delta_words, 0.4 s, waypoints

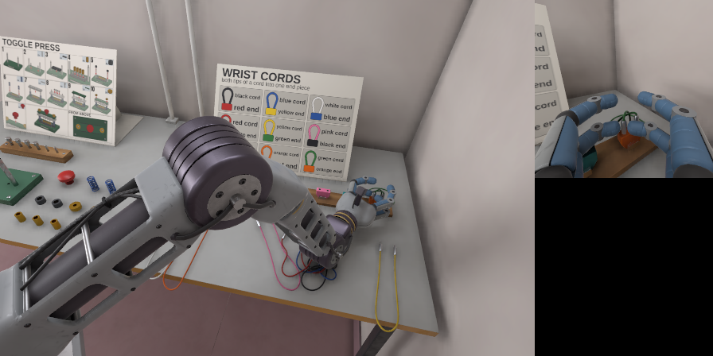R 309 554 576, 68 1 73, 73 -1 -68, 27, tips 18 -15 140, 18 28 147, -18 12 130, -18 -13 131. Camera 622, 2 67 74, 100 -3 0

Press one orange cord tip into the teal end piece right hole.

R left 18 up 9 near 19 tipnear 1 cw 1 tipleft 1 open 21t500497492i500518500m500506501r500495500
